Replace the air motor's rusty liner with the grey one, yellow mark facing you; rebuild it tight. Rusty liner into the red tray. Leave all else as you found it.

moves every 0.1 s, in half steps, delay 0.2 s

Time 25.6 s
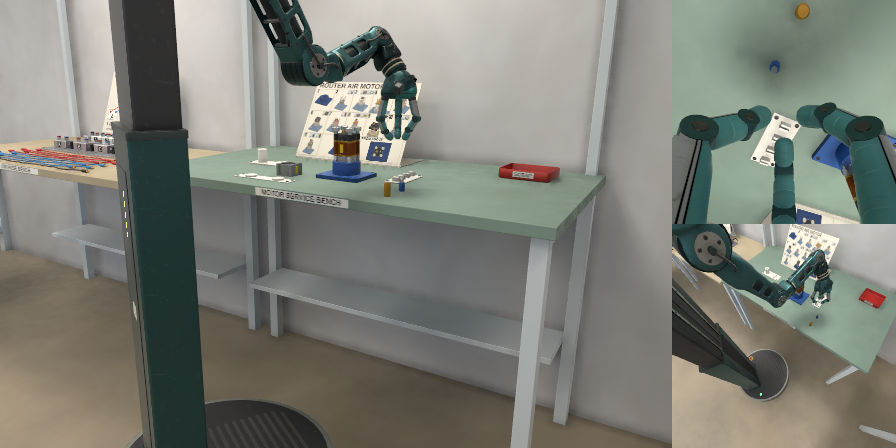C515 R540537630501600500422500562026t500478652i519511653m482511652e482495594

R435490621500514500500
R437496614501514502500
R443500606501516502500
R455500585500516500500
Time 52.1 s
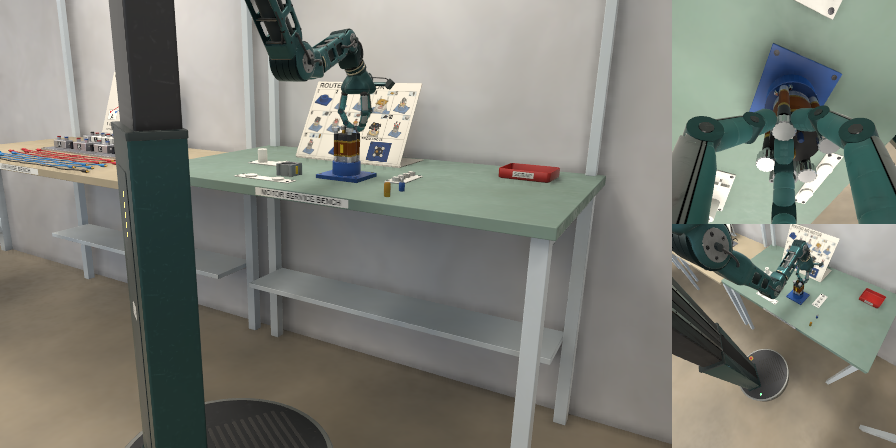C515 R517539672500600500435500424016t500483651i514508652m486508651e474494602

R499500498501574502500t500499500i501501500
R499500498500606500500t500498499m499501499
R501496502500620500500
R501496502500622500500i501501500
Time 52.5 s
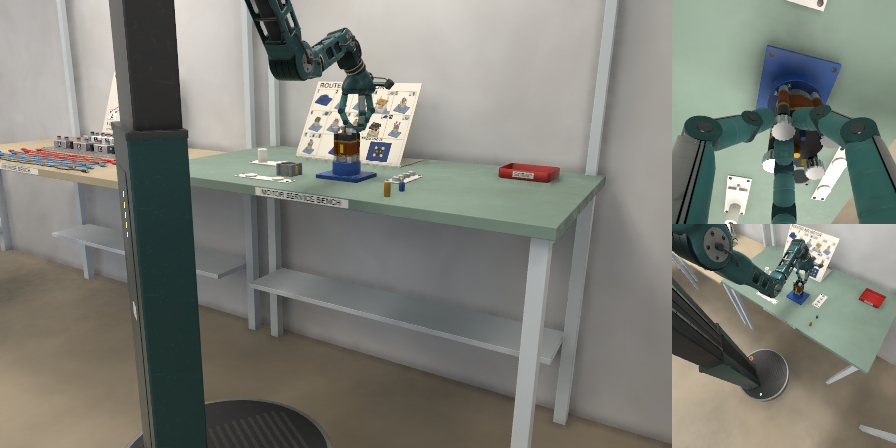C515 R517539672499600500419500442020t500481652i515509652m484509652e473493604

R501496502498622501500
R501498502497618499500t500501500
R501500502497604499500
R500502500500592500500t500497501m498501501
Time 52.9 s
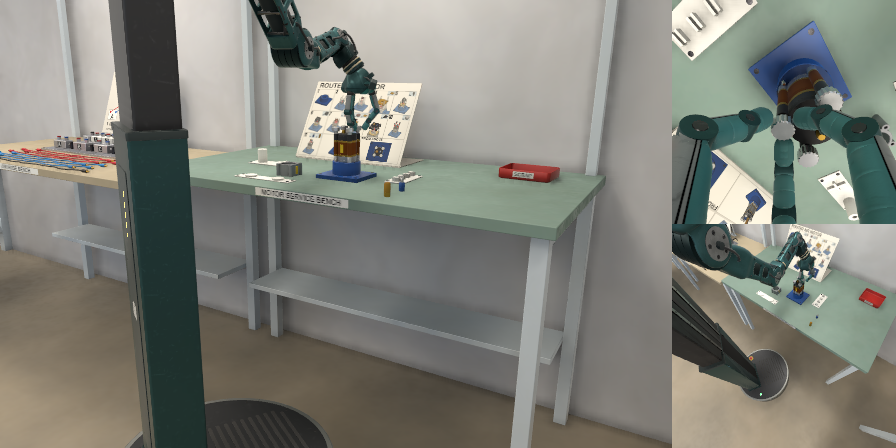C515 R517538672499600501403499523022t500480651i516509652m483510651e474484615

R502500499500564500500t500502501i497499500m501499501
R500500500t500502501m502499501
R500502500500502500500t500503501i500500501m503498501
R500502500500492500500t500499500i498499499m501500500
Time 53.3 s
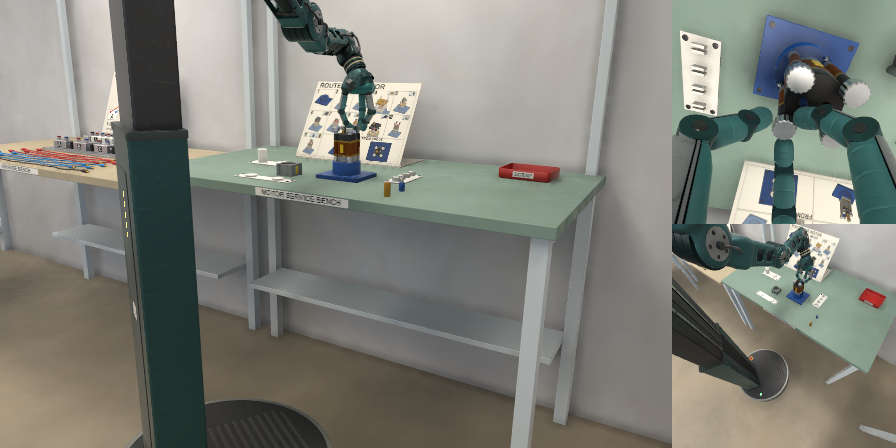C515 R517538672500600500436500576023t500480652i516509652m482510652e479469626

R500502500500470500500t500503498i493496496m505497497
R500502500500436500500t500506497i490494495m508495495
R499500498500408500500t500504498i492496496m505497497
R499500498500392500500t500505498i492495496m506497497
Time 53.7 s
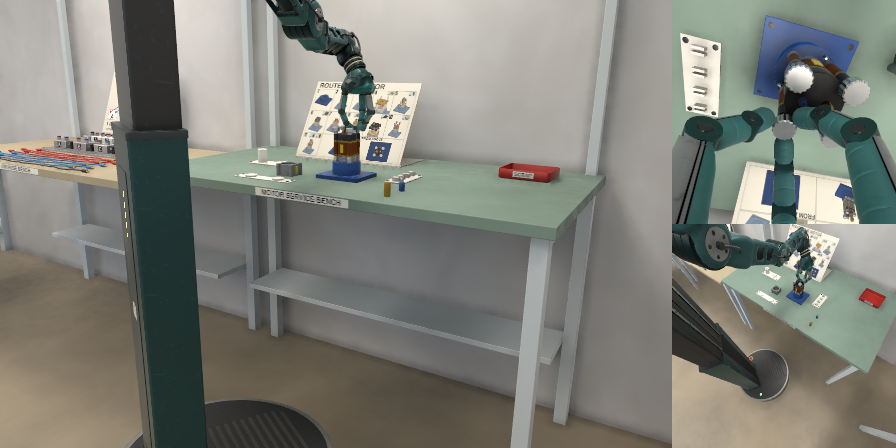C515 R517539672500600500431500572019t500482652i515509652m485509652e479471625

R501500497500382500500t500506497i490494495m507496496
R501500497500378500500t500508496i489494494m509495495
R501500497502378499500t500509496i488493493m511494494
R501500497502378499500t500510496i486492493m512493494
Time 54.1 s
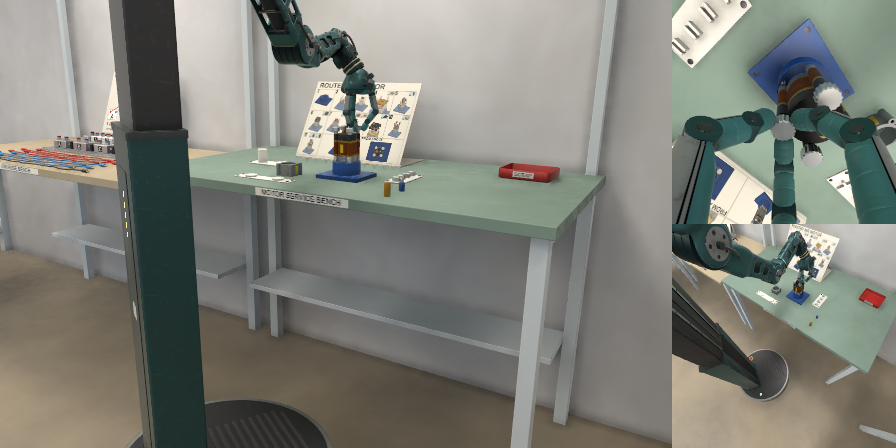C515 R517539672499600500400499509017t500483651i514508652m486508651e474486613

R502498499502390499500t500507497i490494495m509495496
R502498499502436499500t500502499i497498499m503499499
R500498500501494502500t500499500i501500500m499500500
R500500500501556502500t500498500i501501500m499501500
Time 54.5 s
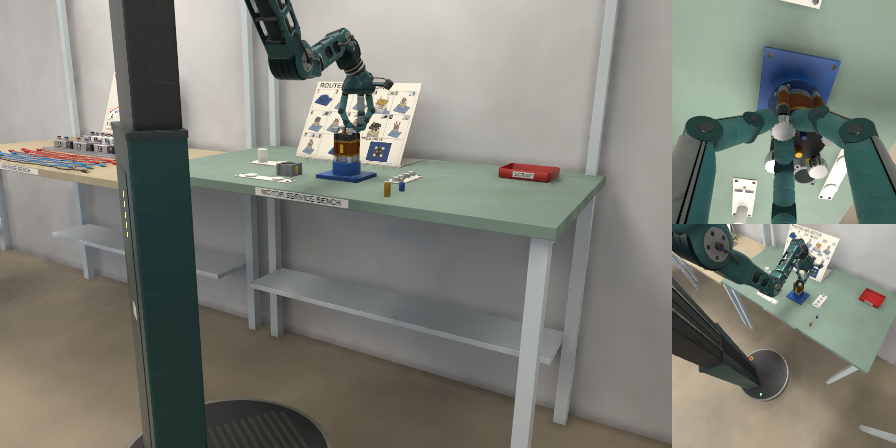C515 R517539672500600500426500432016t500483651i514508652m486508651e474494603

R500500500499598503500i501501499
R498498501500620500500
R499496503499624498500m500500499
R501496502499624498500
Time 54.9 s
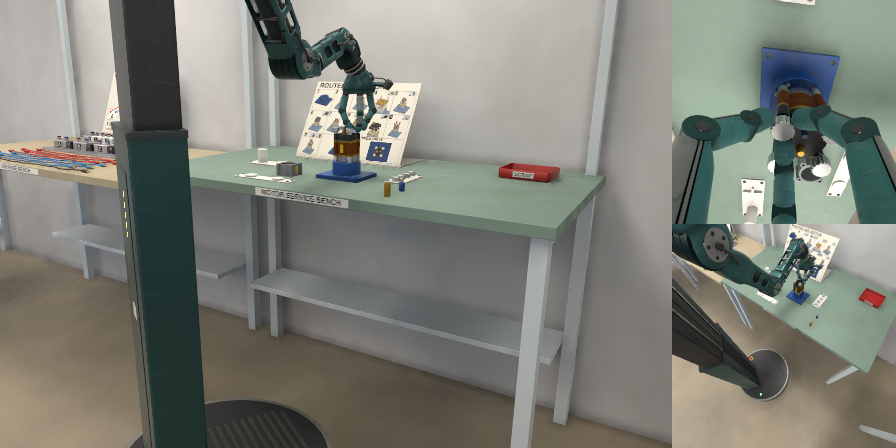C515 R517539672499600500411499454020t500481651i515509652m484509652e473492605

R502498499498620501500
R500500500498606501500t500501500
R500500500498594501500m501500500
R500500500500574500500t500502501i498499501m501499502
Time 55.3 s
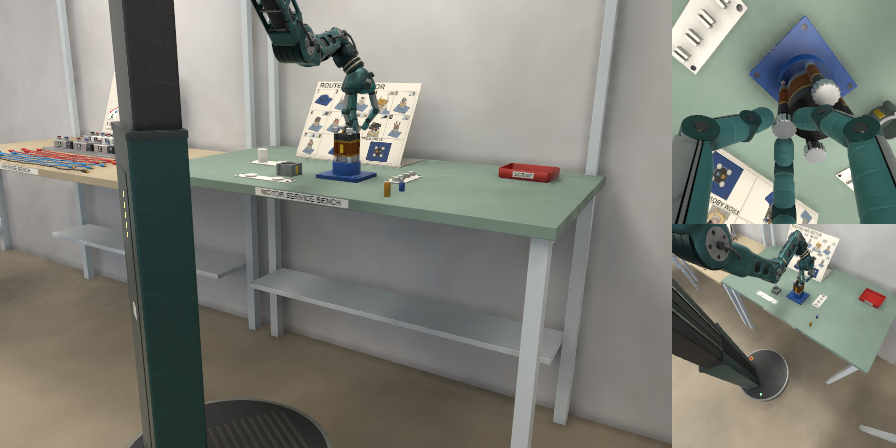C515 R517538672500600501407499537021t500481651i516509651m484509651e475482617

R502500499500540500500t500503501
R499502498498510501500i502501501m502499501
R499502498498494501500t500502499i496498498m503498498
R500502500500478500500t500505497i490495495m508495495
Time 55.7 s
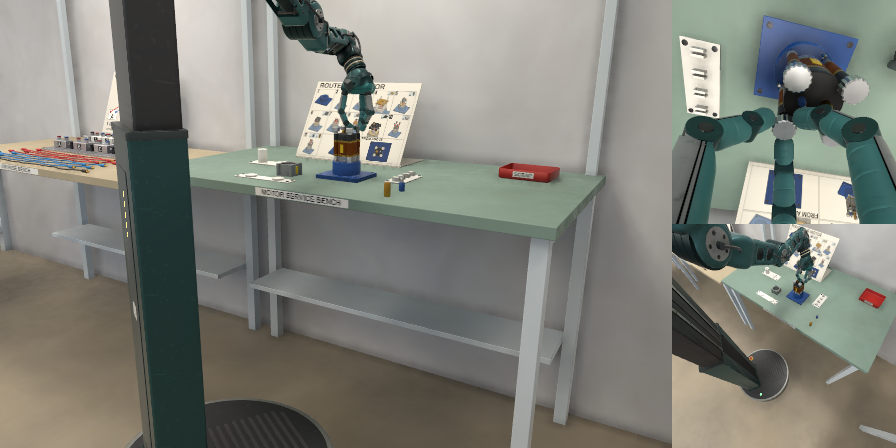C515 R517538672500600501437500578020t500482652i516509653m484509653e480469626

R500502500500446500500t500506497m509495495
R500500500500416500500t500507497i490494495m510494495
R498500501500396500500t500508496i489494494m511494494
R497500499502384499500t500509495i487493493m512493493
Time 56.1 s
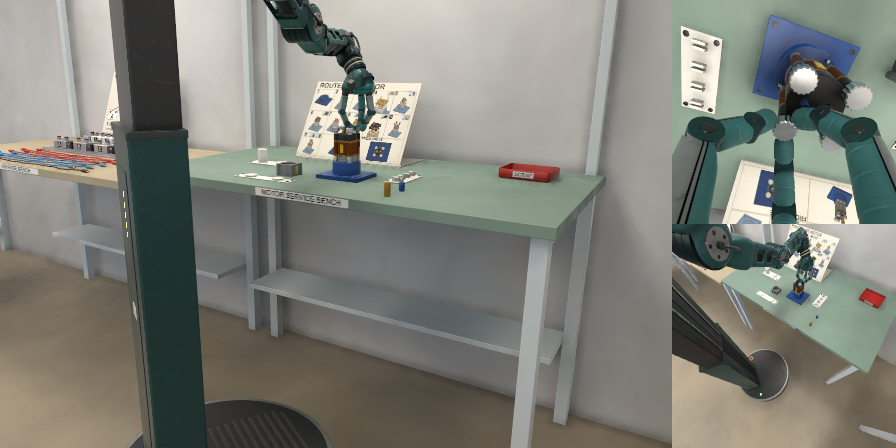C515 R517539672500600500425500566017t500484652i515509652m485509652e478473623

R499500498502378499500t500510494i486492492m514492492
R499500498500378500500t500510495
R499500498500378500500
R499498498502380499500
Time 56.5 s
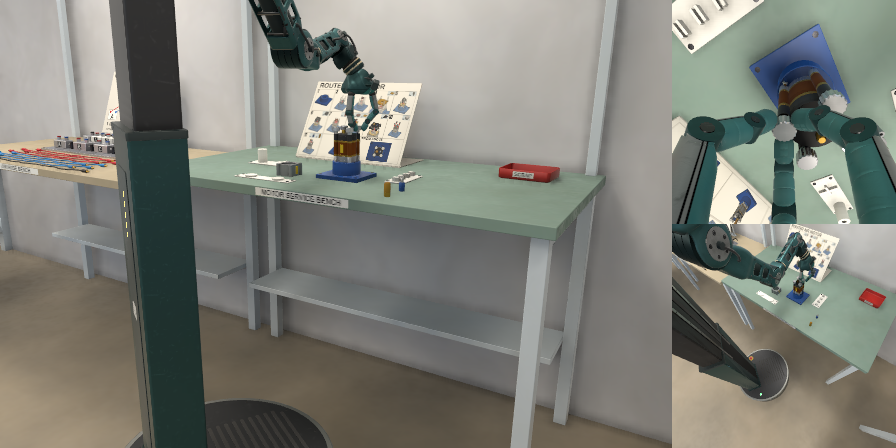C515 R517539672500600500400500494016t500484651i514508651m485508651e473488611

R499498498502416499500
R501498497503462501500
hold
hold
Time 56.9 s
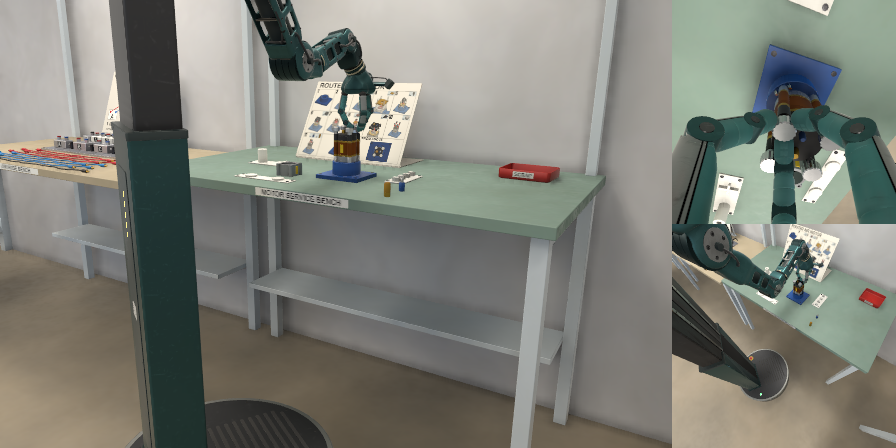C515 R517539672501600499433500426016t500484651i514508651m486508651e474494602

R499498498500506500500t500509496i489494494m511493494
R499498498500518500500t500504499i495497498m505497498
R499500498500556500500t500499500i501500500m499500500
R497500499500596500500
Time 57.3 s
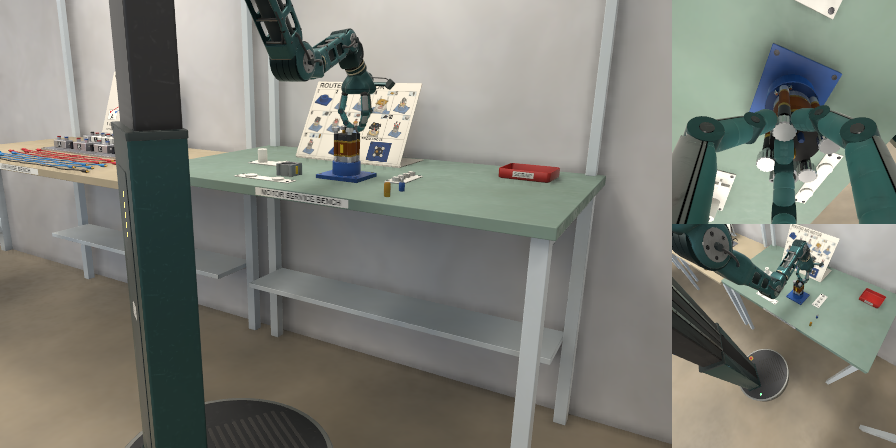C515 R517539672500600500435500424016t500484651i514508651m485508651e474494602

R497498499500618500500t500499500i502501500m499501500
R498496501500622500500t500499500
R501496502500624500500t500500499
R501496502500622500500
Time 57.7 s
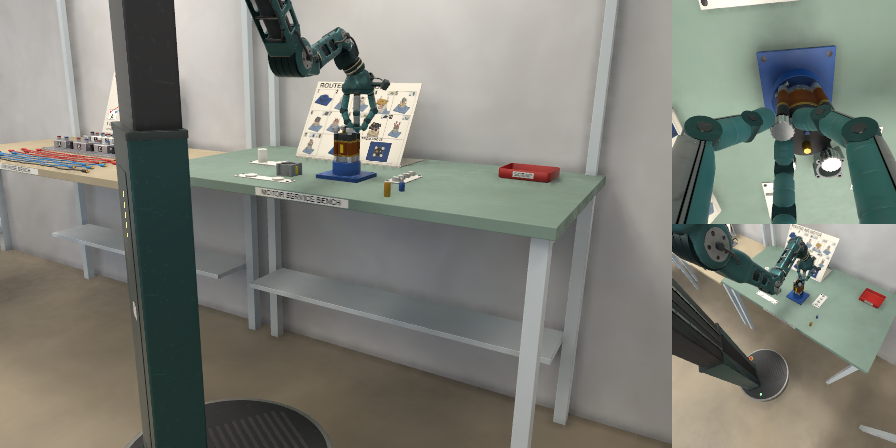C515 R517539672499600500404500472020t500481652i515509652m484509652e473491607

R501498502497608499500m500500499
R501500502497596499500
R501500502500578500500t500501502i498499501m502499501
R502500499500544500500t500502501
